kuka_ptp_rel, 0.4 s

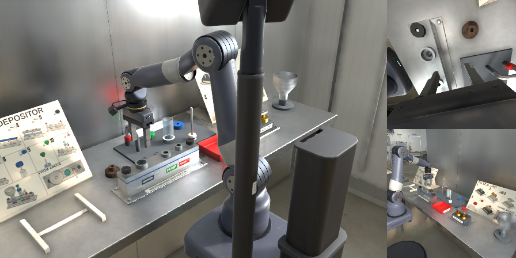R joints -12 22 86 0 72 97, 471 89 1043, 0 0 -100, 100 9 0, 63. Torso joints 497. Base. Camera -495 692 1647, 67 -59 -45, -67 -74 -2

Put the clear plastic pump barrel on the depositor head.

PTP_REL {A1 11.46, A2 5.69, A3 -8.45, A4 -0.20, A5 2.54, A6 -44.78}
